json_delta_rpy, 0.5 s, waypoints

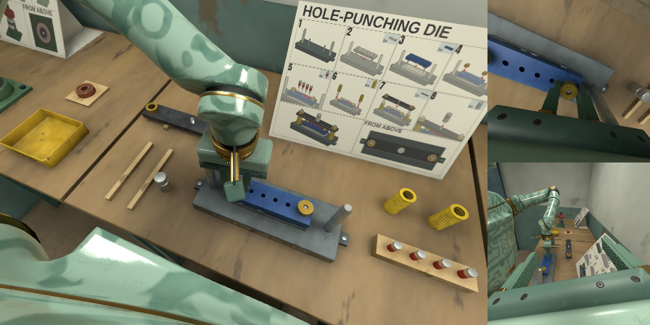R 453 -259 1231, 2 100 -9, 95 1 30, 110. L 336 121 932, -1 0 -100, -18 98 0, 27. Base. Camera 142 27 1332, 51 21 -84, 38 -92 0

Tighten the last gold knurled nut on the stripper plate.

{"right": {"position": {"x": -0.2, "y": 0.0, "z": 0.2}}, "left": {"position": {"x": -0.4, "y": 0.2, "z": -0.3}, "rotation": {"roll": 0.0, "pitch": 0.0, "yaw": -10.3}, "grip": 0.15}, "base": {"forward": -0.1, "left": -0.1, "turn_left": 0.0}}
